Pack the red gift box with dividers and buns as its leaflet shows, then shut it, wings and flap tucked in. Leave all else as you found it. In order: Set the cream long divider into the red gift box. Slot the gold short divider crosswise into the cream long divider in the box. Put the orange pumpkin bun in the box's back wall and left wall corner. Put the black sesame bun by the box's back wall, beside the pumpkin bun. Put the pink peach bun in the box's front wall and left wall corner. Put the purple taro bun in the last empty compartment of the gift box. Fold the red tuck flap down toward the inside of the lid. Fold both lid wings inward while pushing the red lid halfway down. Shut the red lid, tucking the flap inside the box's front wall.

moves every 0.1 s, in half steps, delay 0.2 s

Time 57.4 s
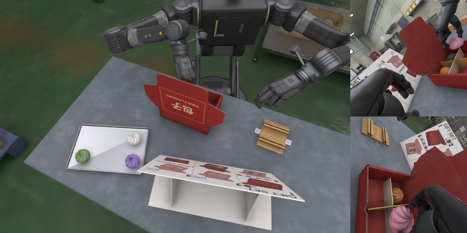C559 R511683393482598492542500409029t514516625i515574625m506545562r490542556l478542551e439662444 L577672365462591483583542537030t515476624i523431625m506430625r490460566l478461559e674666424

R545504497
R520500501
hold
R499498501
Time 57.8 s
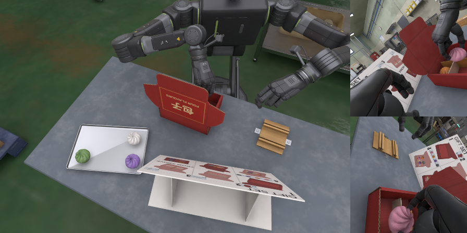C559 R526685391483598491548501412029t514516625i515574625m506545562r490542556l478542551e449662432 L577672365462591483583542537030t515476624i523431625m506430625r490460566l478461559e674667424

hold
hold
hold
R499498501
R497498503
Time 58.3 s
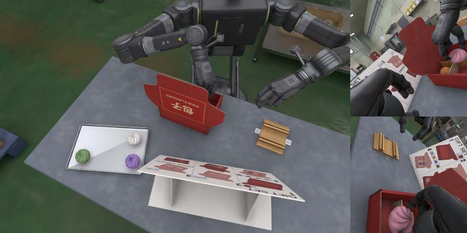C559 R527685390483598491548500412029t514516625i515574625m506545562r490542556l478542550e449662431 L577672365462591483583542537030t515476624i523431625m506430625r490460566l478461559e674667424

hold
hold
hold
R501522499
R503544495
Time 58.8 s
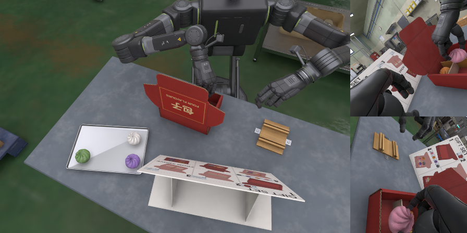C559 R526685390483598491548500412029t514516625i515574625m506545562r490542556l478542550e449662431 L577672365462591483583542537030t515476624i523431625m506430625r490460566l478461559e674667424

R503562492
R503562492
R503556495
R503546497
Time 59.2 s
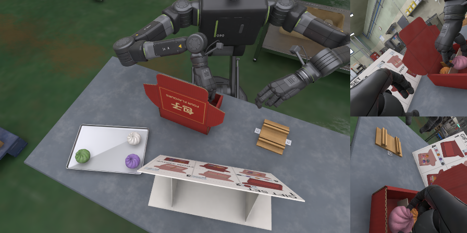C559 R527694389483598491548501412029t514516625i515574625m506545562r490542556l478542551e449666432 L577672365462591483583542537030t515476624i523431625m506430625r490460566l478461559e674667424

R503534497
R501526499
R501514499
hold
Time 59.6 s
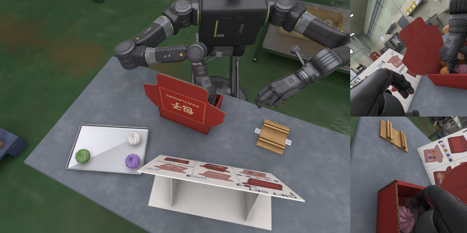C559 R527704388483598491548500412029t514515625i515574625m506545562r490542556l478542551e448672432 L577672365462591483583542536030t515476624i523431625m506430625r490460566l478461559e674667424

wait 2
R500498503t501506499i501494499
R500492503t501500500i500499500
R498472507t500499500i500501500
R497448508t500499500i500502500e499468499
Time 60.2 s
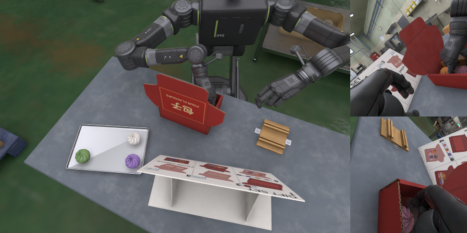C559 R527705388483598491548500412029t514515624i515574625m506545562r490542556l478542550e448673432 L577672365462591483583542536030t515476624i523431625m506430625r490460566l478461559e674667424

R495420512t500497500i500505500m500500501r500500501l500500501
R492402515t500493500i500509500m500499505r500500503l500498504
R486392521500504500500t500495500i500508500m500499506r500499504l501497504
R476392524500508500500m500500506r500498507l501499503
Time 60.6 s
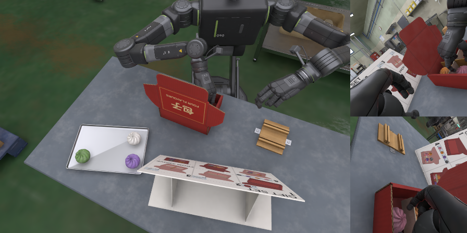C559 R527696389483598491548500412032t514514624i515576625m506545563r490542556l478542551e448668432 L577672365462591483583542536030t515476624i523431625m506430625r490460566l478461559e674666424

R457398530500510500500m500500506r500500504l501498503
R439408536500512500500t501500500m500500505r500500503l501498503
R419426538500512500500r500500502l501499503e457468557
R406440536501512501500m500500502r500499503
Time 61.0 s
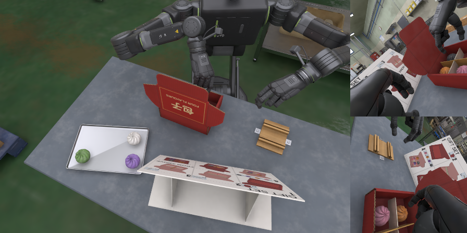C559 R522675393483598491544500410040t514509624i515584625m506544570r490541563l479539555e447657433 L577672365462591483583542537030t515476624i523431625m506430625r490460566l478461559e674667424

R397452528501512501500
R393458518501512499500l500500501
R392460506500510500500
R391460493501510501500l500501501
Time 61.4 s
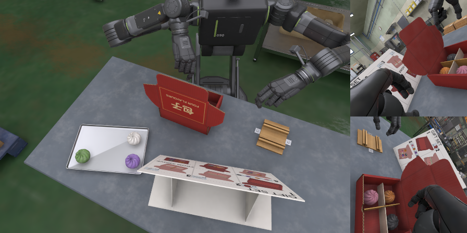C559 R505663400482598493537500407040t515509624i515584625m506544574r490540566l479538558e438653446 L577672365462591483583542536030t515476624i523431625m506430625r490460566l478461559e674667424

R395460476501510501500
R400462461500512500500
R411466440499510501500
R422470425500510503500e510490481
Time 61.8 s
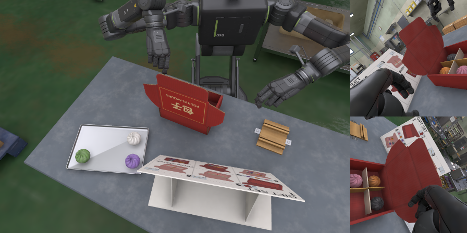C559 R483655399482598495530500405040t515509624i515584625m506544574r490540566l479539559e432655458 L577672365462591483583542536030t515476624i523431625m506430625r490460566l478461559e674667424

R435480410500510503500e517488466
R449492401499510501500e522488459
R462510395499510501500
R472522394499508501500
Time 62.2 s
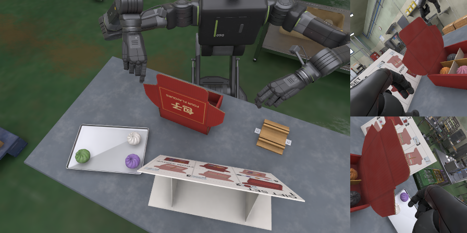C559 R466650385482598496523501403040t515509624i515584625m506544574r490540566l479539559e433654455 L577672365462591483583542537030t515476624i523431625m506430625r490460566l478461559e674666424

R479538395499508501500
R486550400497508503500
R490564405497508503500
R495572411497508503500
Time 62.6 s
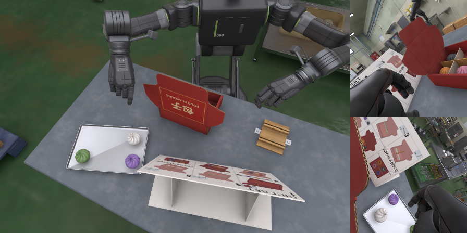C559 R459654364482598498518501402040t515509624i515584625m506544574r490540566l479539559e439653445 L577672365462591483583542537030t515476624i523431625m506430625r490460566l478461559e674666424

R496582418497508500500
R498586423499508501500
R498592429499506501500e529526466
R501594435499506501500
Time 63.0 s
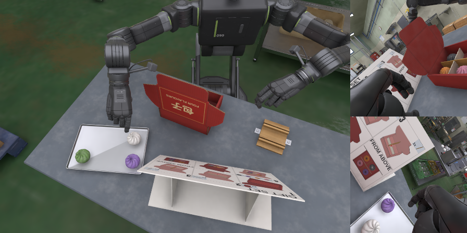C559 R456668346482598499512501401040t515509624i515584625m506544574r490540566l479539559e445658436 L577672365462591483583542537030t515476624i523431625m506430625r490460566l478461559e674666424

R500590443497506500500
R501584450497506500500
R502568463
R503548476499502501500
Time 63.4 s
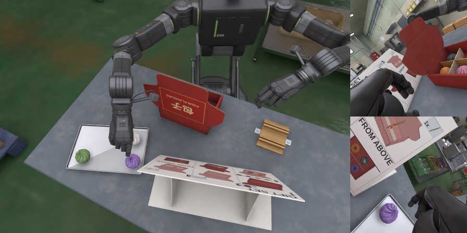C559 R455686332481598500508501400040t515509624i515584625m506544574r490540566l479539559e450663430 L577672365462591483583542537030t515476624i523431625m506430625r490460566l478461559e674666424

R502524487
hold
hold
hold
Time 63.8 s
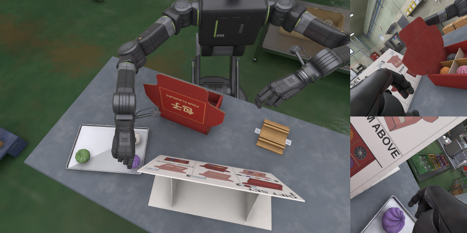C559 R455697326481598500506501400040t515509624i515584625m506544574r490540566l479539559e454667426 L577672365462591483583542537030t515476624i523431625m506430625r490460566l478461559e674666424

hold
hold
R503496503
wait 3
R500514503t500504500i500495500
R500528503
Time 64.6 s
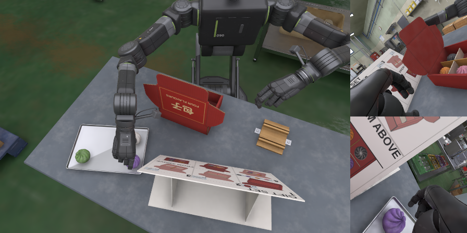C559 R455698326481598500506501400040t515509624i515584625m506544574r490540566l479539559e454667426 L577672365462591483583542537030t515476624i523431625m506430625r490460566l478461559e674666424

R500534503t500504500i500495500
R500526503t499504500i500495500
R500514503i500495500
Rt500504500i500495500
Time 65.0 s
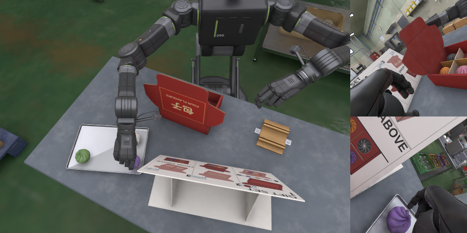C559 R455703326481598500506501400033t515513625i515579625m506544574r490540566l479539559e454670427 L577672365462591483583542537030t515476624i523431625m506430625r490460566l478461559e674666424

Rt500504500i500498500
Rt501503500i501497500
Rt501507499i501492499m500500498r500500498l500500498
Rt501511498i501488498m500500497r500500497
Rm500500497l501500497
Rt501512498i501487498m500500497r500500497
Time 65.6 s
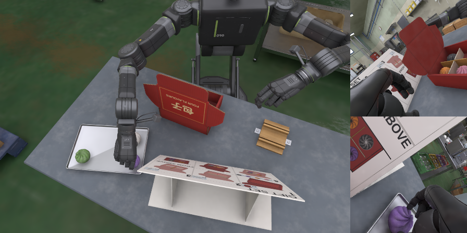C559 R455704327481598500506501400028t515516624i515575625m506544573r490540565l479539558e453671427 L577672365462591483583542536030t515476624i523431625m506430625r490460566l478461559e674666424

R503498503m500500497r500500497l501500498
Rm500500497l500500498
Rm500500497r500500497l500500498
R500488503
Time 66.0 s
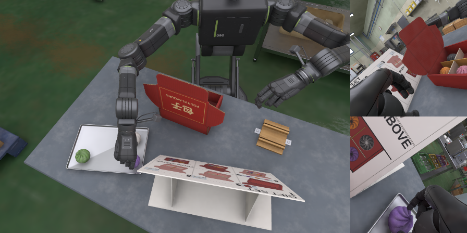C559 R455704327481598499506501400028t515516624i515574625m506544569r491540561l479539555e453671427 L577672365462591483583542537030t515476624i523431625m506430625r490460566l478461559e674666424

R500468503m500500497r499500497l500501498
R496446514
R490436533499496501500t500512499m500500497r500501498l500501498
R478436560499494501500e454476541
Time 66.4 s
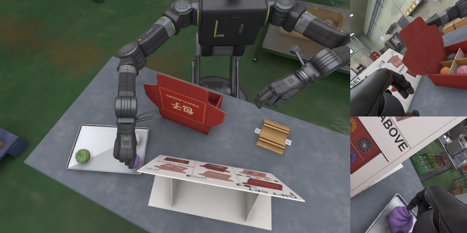C559 R455701327481598500506501400028t515516624i515574625m506544566r490540558l479540553e453670427 L577672365462591483583542537030t515476624i523431625m506430625r490460566l478461559e674666424

R470442583500492500500
R468450599501492499500m500501499r499501499l500501499
R472458606501490499500
R476462611501490499500
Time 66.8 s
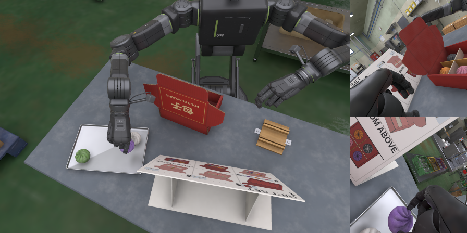C559 R450689339481598498510500400028t515516625i515574625m506544563r490541557l479541552e445666435 L577672365462591483583542536030t515476624i523431625m506430625r490460566l478461559e674666424

R481464611501488499500r500502499
R488466613501488499500
R495468614501488499500
R505468616501488499500
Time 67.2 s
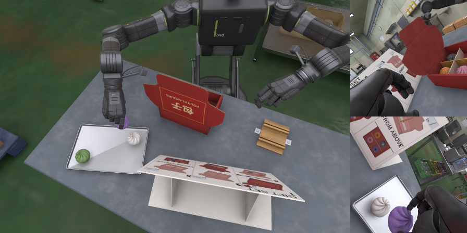C559 R446682360481598497517500401028t515516625i515574625m506545563r490543556l478542551e434666453 L577672365462591483583542536030t515476624i523431625m506430625r490460566l478461559e674666424

R518470616501488499500
R532472611501488499500
R547474606501488499500
R563478597501488499500
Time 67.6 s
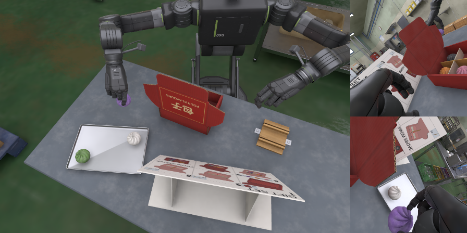C559 R447677383481598495525500403028t515516625i515574625m506545563r490543556l478542551e427665471 L577672365462591483583542536030t515476624i523431625m506430625r490460566l478461559e674666424

R579486585501486499500
R594494569501486499500
R606500552501486499500
R613508533501486499500
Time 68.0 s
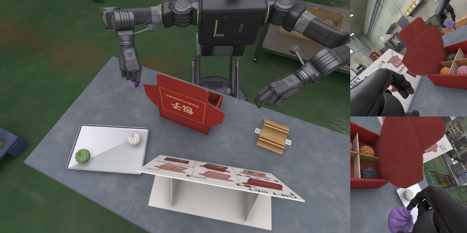C559 R460674401482598493533500406028t515516625i515574625m506545563r490543556l478542551e425663484 L577672365462591483583542536030t515476624i523431625m506430625r490460566l478461559e674666424

R615514518500484500500e506498441
R616522503500484500500e513498421
R614526492500484500500t499512498i502488498e519496410
R607530485501486499500e524506404
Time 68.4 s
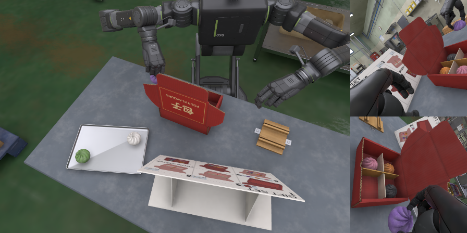C559 R482676406482598492543500410028t515516625i515574625m506545563r490543556l478542551e426663479 L577672365462591483583542537030t515476624i523431625m506430625r490460566l478461559e674666424

R599530481501486499500e529508407
R582530483500488500500
R562522485499490499500
R537514491499492499500
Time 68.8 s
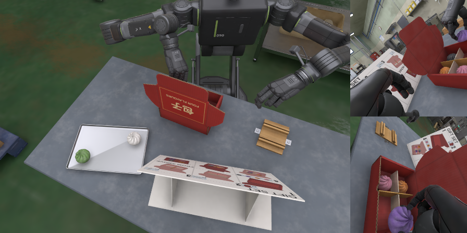C559 R502683402483598491551501414028t514516624i515574626m506545563r490543556l478542551e430663460 L577672365462591483583542537030t515476624i523431625m506430625r490460566l478461559e674667424

R517504495
hold
hold
R500498503t502512498
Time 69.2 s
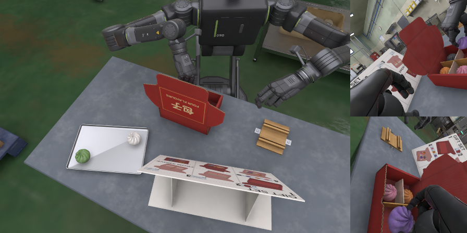C559 R509685400484598490555500416028t514516624i515574626m506545563r490543556l478542551e434665452 L577672365462591483583542536030t515476624i523431625m506430625r490460566l478461559e674666424

hold
hold
R494520500
R490544498
R489560497
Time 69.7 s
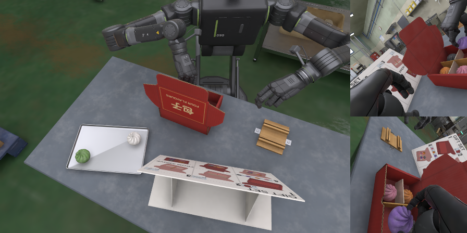C559 R509685400484598490555500416028t515516624i515574626m506545563r490543556l478542551e434665452 L577672365462591483583542537030t515476624i523431625m506430625r490460566l478461559e674666424

R489560497
R490554498
R493544498
R494534500
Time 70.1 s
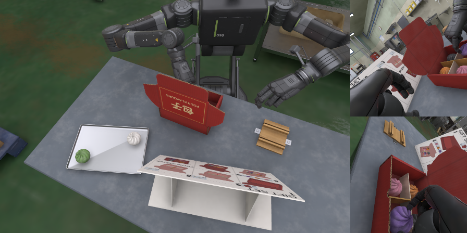C559 R507696399484598490555500416028t515516624i515574626m506545563r490543556l478542551e432669456 L577672365462591483583542537030t515476624i523431625m506430625r490460566l478461559e674667424

R497526500
R499514501
hold
hold
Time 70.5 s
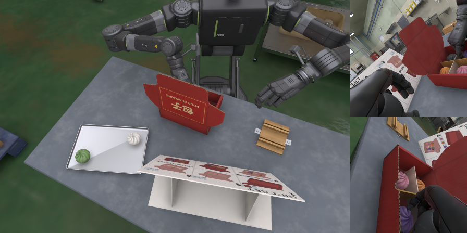C559 R505704399484598490555500416028t515516624i515574626m506545563r490543556l478542551e431671459 L577672365462591483583542536030t515476624i523431625m506430625r490460566l478461559e674667424

R501496501t501509499i501491498
R501492501t500503500i500497500
R505472503t500499500i500501500
R508446506t500499500i500501500
